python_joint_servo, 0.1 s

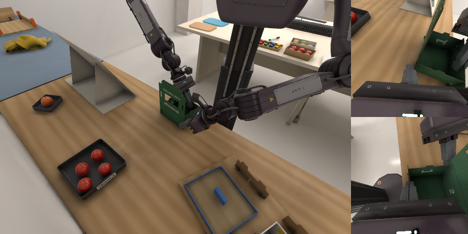R joints -16 76 -58 121 0 -8 -156, 219 -165 846, 28 58 -77, 90 -44 0, 1. L joints 36 13 -77 76 -42 -10 -156, 351 -166 840, -10 -70 -71, -99 14 0, 0. Torso joints 855. Base. Camera 848 -42 1373, -69 -22 -69, -32 95 2
right.servo_j([-0.284, 1.325, -1.005, 2.111, -0.003, -0.131, -2.726])
right.gripper.move(0.001)
left.servo_j([0.621, 0.234, -1.338, 1.324, -0.739, -0.170, -2.726])
left.gripper.move(0.000)
torso.move(0.855)
base.move(0.000, 0.000, 0.000)

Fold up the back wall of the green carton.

right.servo_j([-0.280, 1.321, -1.003, 2.108, -0.009, -0.132, -2.723])
right.gripper.move(0.000)
left.servo_j([0.616, 0.242, -1.342, 1.337, -0.737, -0.175, -2.725])
